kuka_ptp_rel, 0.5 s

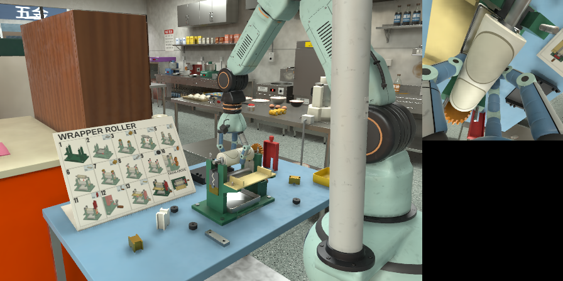R joints 1 20 116 0 39 -2, 429 -7 166, 0 0 -100, 100 1 0, 26, tips 0 -47 146, 6 6 147, -5 6 147. Torso joints 310. Base. Camera -285 672 501, 74 -61 -27, -64 -77 0

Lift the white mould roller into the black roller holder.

PTP_REL {A1 0.35, A2 -7.64, A3 -6.13, A4 0.09, A5 13.63, A6 -0.43}
GRIP(26.8)
